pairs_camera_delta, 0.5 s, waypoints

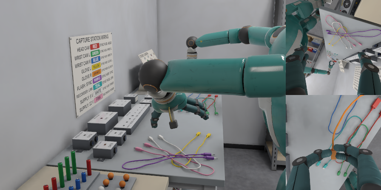R 280 -68 1747, 0 97 23, 99 -3 12, 5, tips 0 -12 129, 12 8 131, -12 12 131. L 103 68 862, 33 47 82, -94 24 24, 126, tips 0 75 145, 12 -74 147, -12 -74 147. Base. Camera 1275, -3 -97 -24

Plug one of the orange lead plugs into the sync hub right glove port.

R: position x=+0 y=+0 z=+0 grip=-5 thumb thumb_x=+0 thumb_y=+19 thumb_z=-15 index index_x=+0 index_y=-17 index_z=-12 middle middle_x=+0 middle_y=-20 middle_z=-12 | L: position x=+1 y=+0 z=+0 | base forward=+3 left=+45 turn_left=+0.0
